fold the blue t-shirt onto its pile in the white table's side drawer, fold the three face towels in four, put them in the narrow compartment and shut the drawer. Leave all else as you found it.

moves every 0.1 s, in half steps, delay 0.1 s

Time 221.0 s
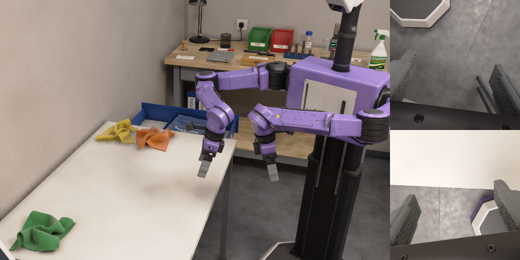C527 R502705574474597503512500599094e513655656 L564702562526597497489500401094e623639525

B532497412
B532497411
B532497410
R499500502 B532497410
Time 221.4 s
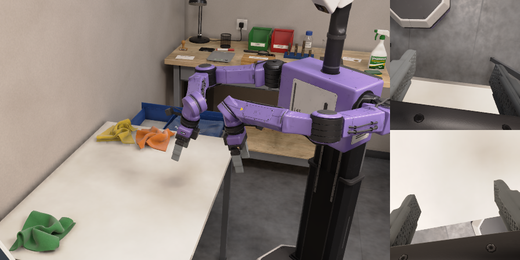C527 R483705603476597510537500593094e514655680 L539702576524597491463500407094e587639524

B533497411
B532497411
B531497412
B530497414
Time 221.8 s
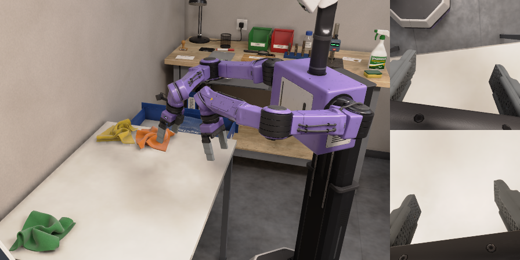C527 R472705636479597516559500581094e521655703 L519702595521597485441500419094e552639533

B530497418
B529497421
B528497424
B526497428
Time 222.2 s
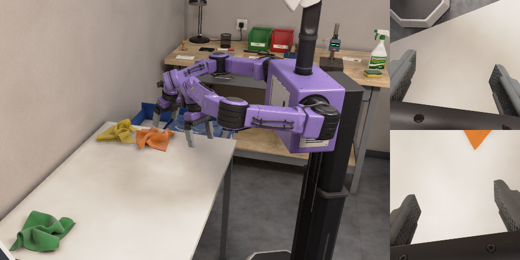C527 R469705668484597520577500564094e533655721 L506702617517597480424500436094e524639549

B525498432
B523498437
R501500498 B522498441
B520498445
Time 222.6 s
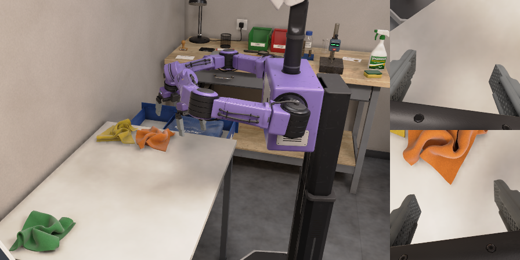C527 R473705694488597523587500549094e545655734 L499702637513597477413500451094e503639567

B518498451
R501500498 B516499457
B514499462
R501498496 B512499467
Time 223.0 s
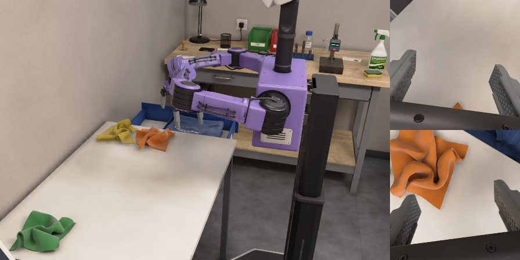C527 R477705709490597524593500538094e553655739 L496702650510597476408500462094e494639578

B509499473
L501500498500498500500 B507499479
R501498498500498500500 B505499485
R499498498 L501498496 B503499490
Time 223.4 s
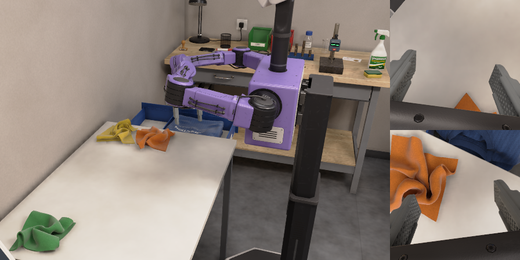C527 R480705718492597525595500531094e559655744 L495702658508597475405500468094e486639588

hold
hold
L501500498
hold
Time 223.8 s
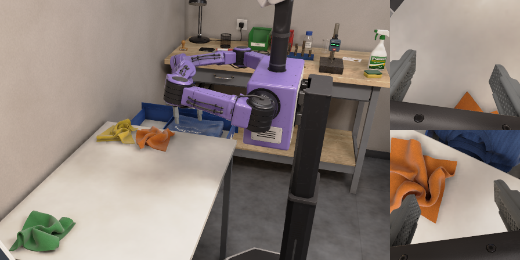C527 R480705719492597525595500531094e559655744 L495702658508597475405500468094e486638588

hold
hold
hold
hold
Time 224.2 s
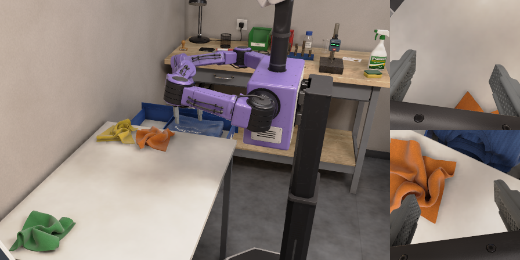C527 R481705719492597525595500531094e560655744 L496702658508597475405500469094e486639589

B501500500
B509500500
B523500500
B540500503
B552501509
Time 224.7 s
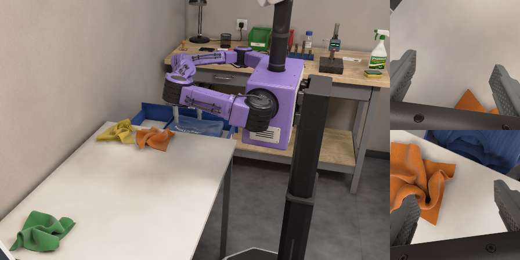C527 R480704721492596525596500529094e559655745 L494702660507597475404500470094e482639592

B559501510
B559502508
B553502506
B540502505
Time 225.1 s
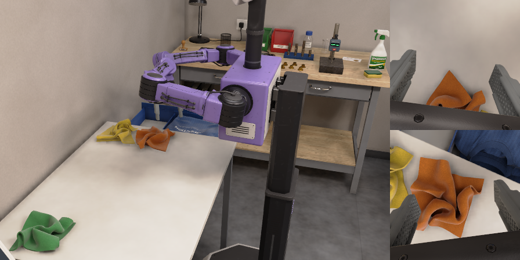C527 R454705729493597525595499530094e532655754 L468703668508596475405500469094e457639599

B523502502
hold
hold
hold
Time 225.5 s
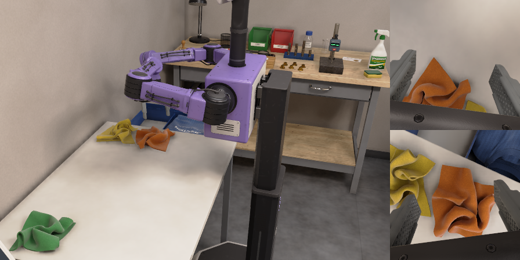C527 R445705731493597524595499531094e525655755 L460703670509596475405500469094e451639600

hold
hold
hold
hold
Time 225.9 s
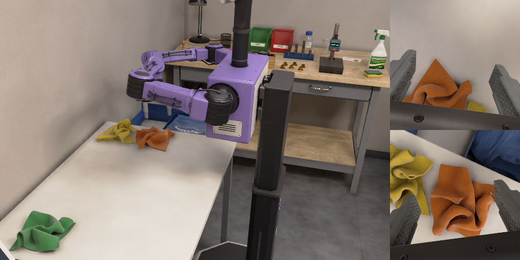C527 R447705731492597525595500531094e526655756 L461702670508597475405500469094e451639601

hold
R526516495494514500490 L505518510506514500490 B500500500
R546534493487528500480 L506538523513528500480
R567552493484540499500 L507558533517540499500
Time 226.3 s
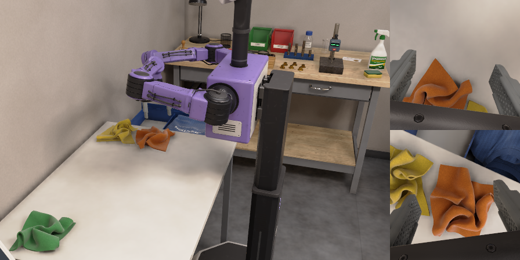C527 R448705731493597524596500528074e527655756 L461703671508597476404500471079e451640601

R576558491481544501490 L509564538518546501490
R578558490481546501500 L511564539520546502500e501570502
R579558488479546500490 L511564539522546502490e502574499
R579558488479548500500 L510564536523546501500e504576499
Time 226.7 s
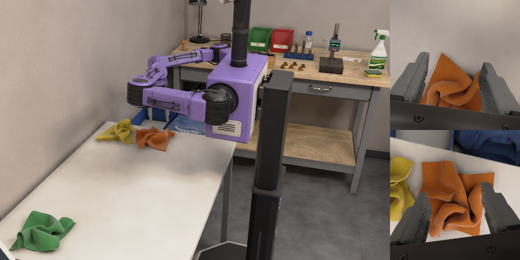C527 R457713730496599517600502509064e534656759 L462712676504598483400502491064e451647602

R576558489479548500490 L509564538523546501490e507572498
R576558489479548500500 L509566538521548500500e510566501
R574556491482544499500 L512562537521546500500e511562499
R555540491485532500500 L508546528516534501500e509546498
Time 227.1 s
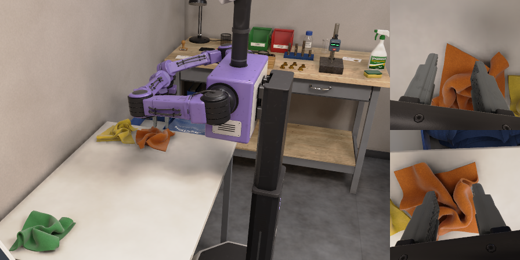C527 R469722728499600507599502483044e545657761 L464721681501600493401502516044e452658602

R533524495 L506526516510520501500e506530495
R513510498496508499500
hold
R501500498
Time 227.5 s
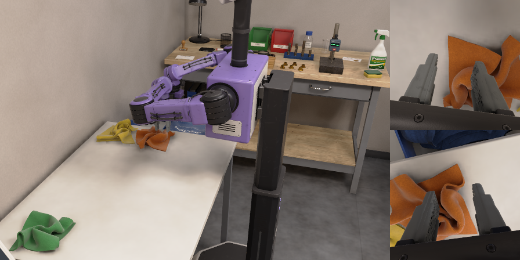C527 R476727727499600500595501470044e551657762 L465727685500600500405500530044e454664602

hold
L500500500
R500502500498498501497 L500502500500500500497
R498516501487492502500 L499516502500504500500
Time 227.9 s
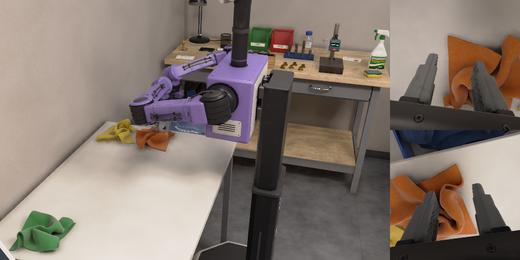C527 R476727727500600500595500469044e551657762 L465727685500600500405500530044e454664602

R493530504476484503500 L500532506500508500500
R490542505467478505500 L501546511500512500500
R489548507462474507495 L502552513500514500496
R489550507460474509500 L501552511500516500500e517534513
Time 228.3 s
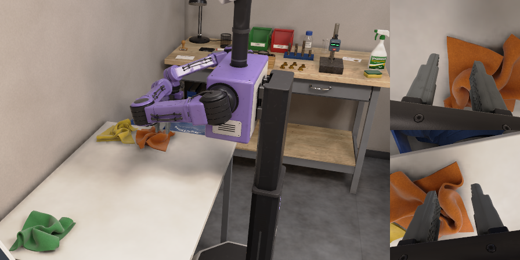C527 R475731727499599489597498477036e552658762 L465732686500600500406500534037e455667604

R489548507458474508500 L501552511500516500497
R489546507458474508500e497528495 L501552511500516500500
R489546507460474507500 L501552511502514501500
R493542502471480506500 L500546508502510501500
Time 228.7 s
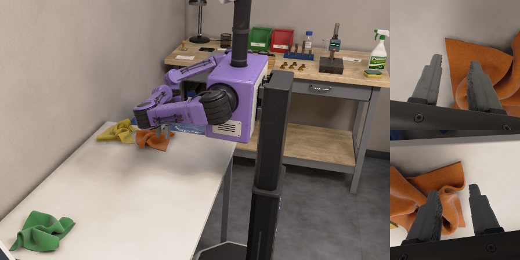C527 R473739729499594467600498491036e552661762 L465740688500600500409500542034e458672606

R496538499484488506497 L501542504
R498534491493496502497 L502536501
R500534487 L501534498
R500532487500500500500 L501532498
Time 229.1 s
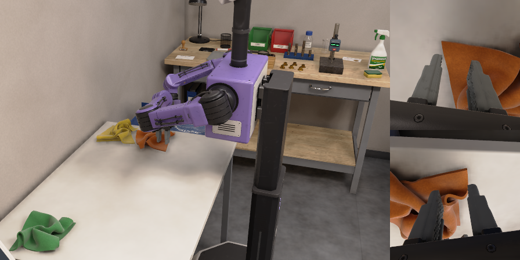C527 R473744729499591458600500498033e551664761 L465746689500600500411500545034e459674606

R500532487 L500532500500500500500e511520503
R501528490 L500528500
R500524492 L500524500
R500522494 L500522500
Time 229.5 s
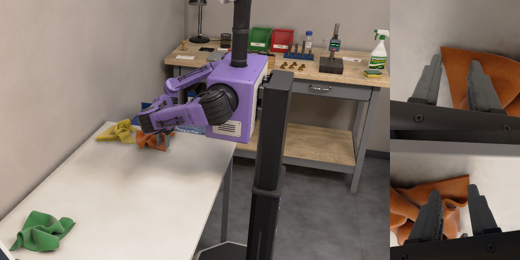C527 R473750727499591458600500498033e549666760 L465751689500600500411500545034e461677607

R500518494 L500520500
R499514496
hold
hold
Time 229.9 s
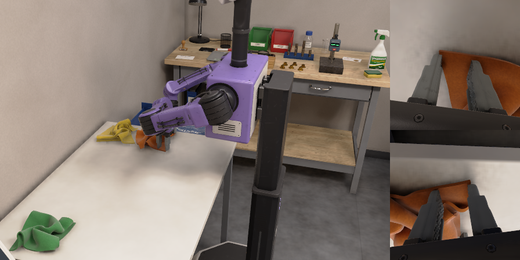C527 R473752726499591458600500498033e549667760 L465754689500600500411500545034e462678607

R501502498
hold
hold
R500502500500500500493 L500502500500500500492
hold
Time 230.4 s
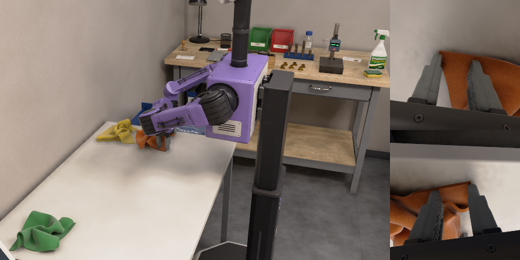C527 R473752726499591458600500498032e548667760 L465754689500600500411500545034e462678607

hold
hold
R500502500500500500495 L500504500500500500495
hold
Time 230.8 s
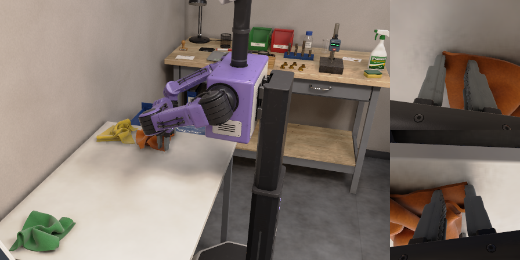C527 R473752726499591458600500498021e548667760 L465754689499600501411499545022e462678607

hold
hold
R500502500500500500494 L501502498499500498494
hold
hold
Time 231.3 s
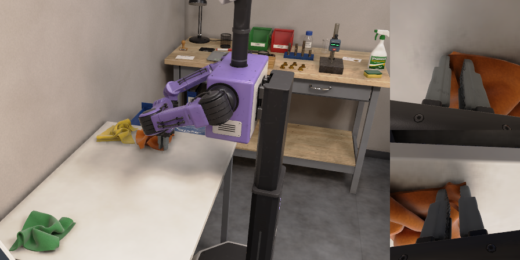C527 R473752726499591458600501498016e549667760 L465754689500600500411499545016e462678607

L500504500500500500500
hold
R500502500501500498495 L500504500500500500494
hold
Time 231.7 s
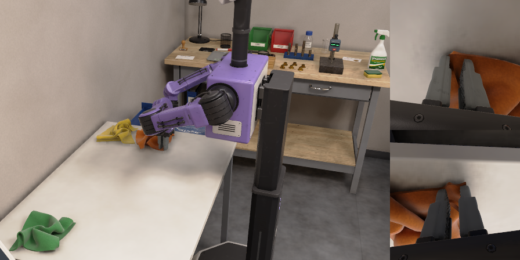C527 R473752726498591458600501498011e549667760 L465754689500600500411500545010e462678607

R500502500
hold
hold
R500502500500500500496 L500502500500500500497
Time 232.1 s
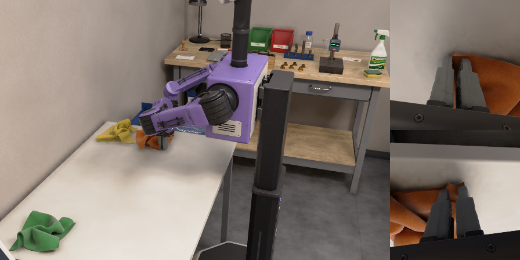C527 R473752726499591458600500498011e548667760 L465754689500600500411500545010e462678607

hold
R500502500500500500503
hold
R502502501500500500495
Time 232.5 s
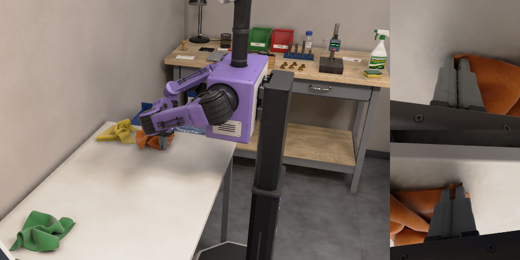C527 R473752726499591458600500498005e548667760 L465754689500600500411499545006e462678607

hold
hold
R500502500
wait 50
R502492499 L501494496
R505482497 L502482492
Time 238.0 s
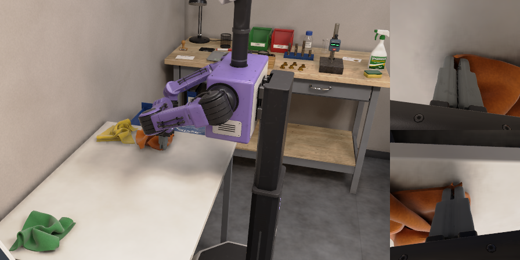C527 R473752726499591458600500498002e549667760 L465753689500600500411499545006e461678607

R507472498 L503472490
R509466497 L505466491e488490486
R509464497 L505464491
R510462495 L505462489
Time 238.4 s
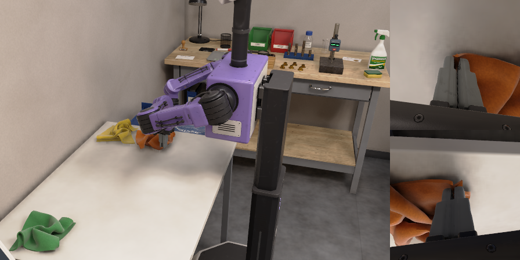C527 R474748725499591458600500498002e551665761 L466749687500600500411499545006e459676605

R512452489500504500500 L504452478500498500500
R513440483500508500500 L502440467500496500500e470470466
R518430474498510499500 L503430455500494500500e467466457
R519424470498512499500 L504424451498492499500e466460452
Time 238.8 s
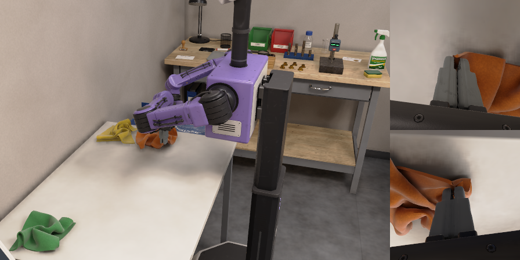C527 R476740723497591458600501495002e554661762 L466741683499600501410499544006e456672601

R519422470498514499500 L505422449498492499500e468458453
R519422470500514500500 L503422449498492499500e470456453
R517422470500514500500 L503422449498492499500
R518422468500512500500 L503422449499492498500
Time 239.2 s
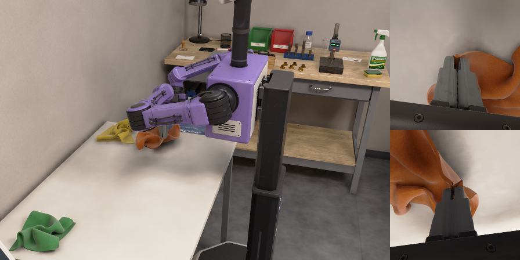C527 R479728719494591458599501488002e560656763 L467729676499600501408499540006e451666594

R515424457500512500500 L502422438
R514428446498510499500 L501424427498494499500e478454435
R511430436498510499500 L501426419498494499500
R508432431498510499500 L502428415
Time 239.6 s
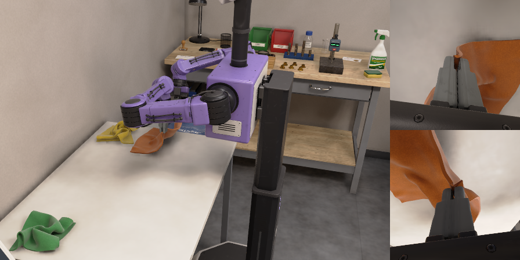C527 R481717712492591459598501482002e563653763 L467718666500600501407499537006e447658584

R509432430500510500500 L502428415500494500500
R509432428500510500500 L501430415
R509432428500510500500e483500501 L501430415498494499500e500452416
R509432428500510500500 L501430413
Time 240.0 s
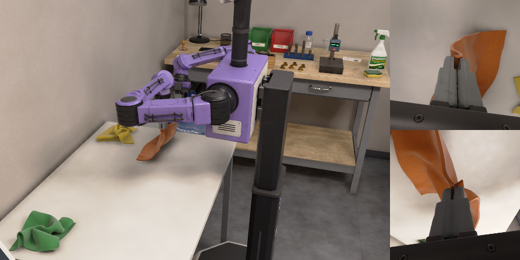C527 R482706701490591459597501477002e562651763 L467707653499600501406499535006e446650572

R509432430500508500500 L501428413498494499500
R509432430500508500500 L503428413
R509430430498508499500 L502428415498494499500e518456413
R509432428498510499500 L501430415e523462415
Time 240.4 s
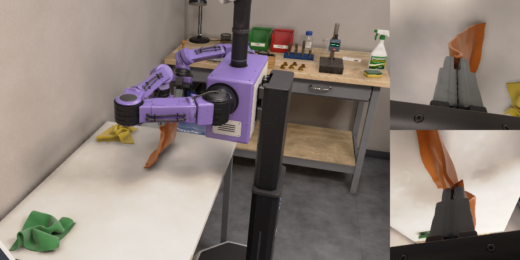C527 R484696690488591460596501472002e557651763 L468696640499600501405499532006e447643558

R502440423 L496436409e531470405
R496448415 L491446403e539474397
R490456409 L487454398e548484389
R488458407e391498480 L483458395e556490389
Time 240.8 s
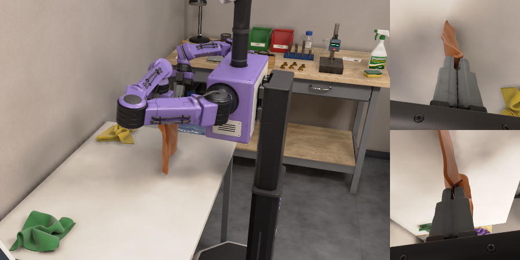C527 R484687678487591460595500469002e546650762 L467687626499600501405499531006e453639543

R486458406e389492473 L483458395e563494394
R486458406e389488465 L483458395e571498394
R486458406e391478459 L483458395e578502400
R488458407 L483458395
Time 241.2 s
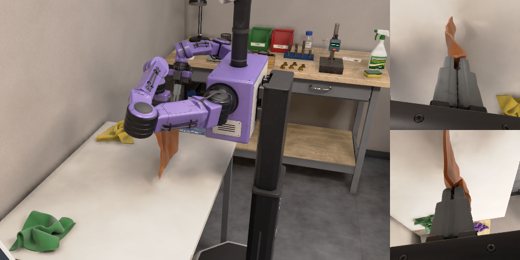C527 R482681664487591460595500469002e529649758 L464681610499600501405499531006e463638527

R489458405 L483460395
R489458405e405462440 L483458395
R486458406e409460433 L483458395
R489462411e420464434 L484460399
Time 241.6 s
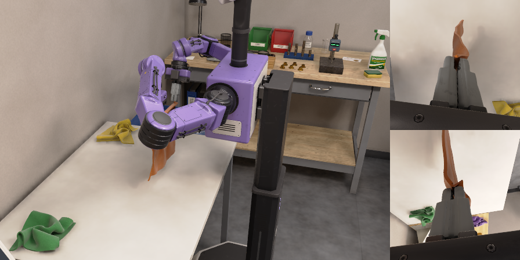C527 R480675649487591460595500470002e514643749 L462674595500600501405499531006e477640514

R490472434e442476449 L489472426
L493484454
hold
R499498502
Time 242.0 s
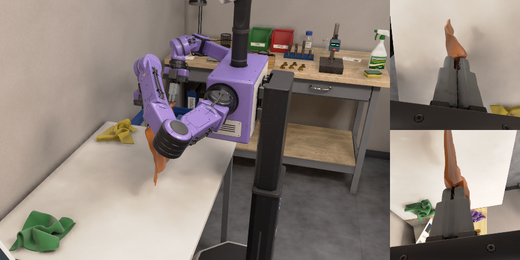C527 R479671641487591460595500470002e507640742 L461671585500600501405500531006e485642509

hold
hold
hold
hold
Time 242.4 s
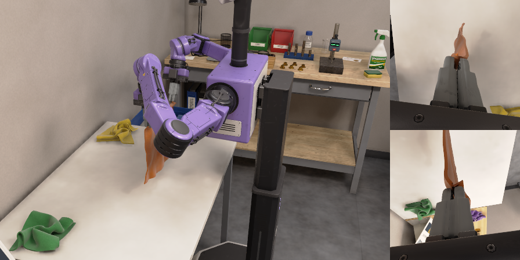C527 R479671641487590459595500470002e507640742 L461671585500600500405500531006e485642509

hold
hold
hold
hold
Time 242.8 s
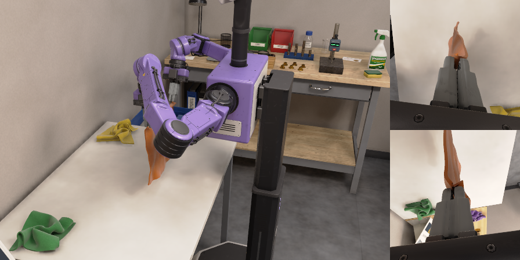C527 R479671641487590459595500470002e507640742 L461671585500600500405500531006e485642509

L500500500
hold
hold
hold
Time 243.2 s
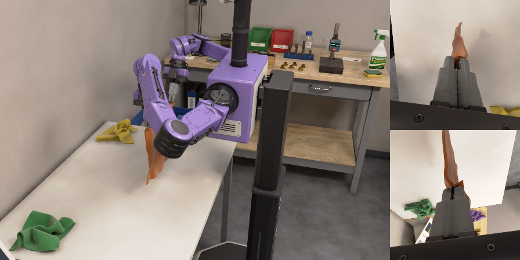C527 R479671641487590459595500470002e507640742 L461671585500600500405500531006e485642509

hold
hold
hold
hold
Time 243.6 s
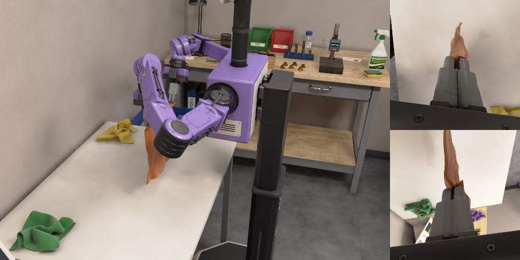C527 R479671641487590459595500470002e507640742 L461671585500600500405500531006e485642509

hold
hold
hold
hold
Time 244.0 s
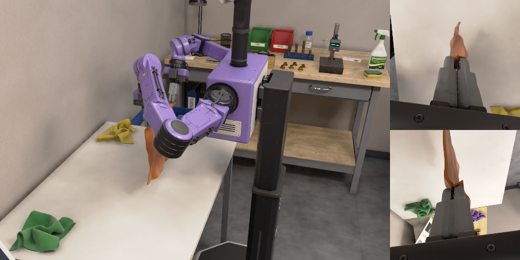C527 R479671641487590459595500470002e507640742 L461671585500600500405500531006e485642509

hold
hold
hold
hold
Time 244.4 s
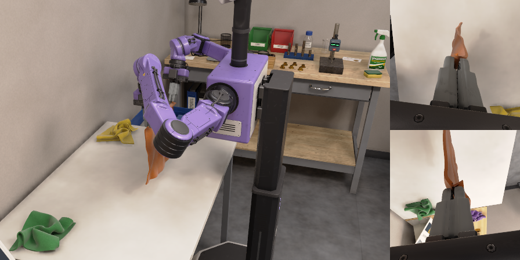C527 R479671641487590459595500470002e507640742 L461671585500600500405500531006e485642509

hold
hold
hold
R496522505 L496522501
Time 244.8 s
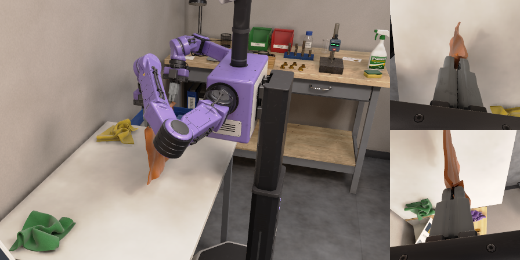C527 R479671641487590459595500470002e507640742 L461671585500600500405500531006e485642509

R493544508 L491544502
R491564510 L487564500
R486572512e505548510 L485572502
R472576517e506552508 L471576506e507512496
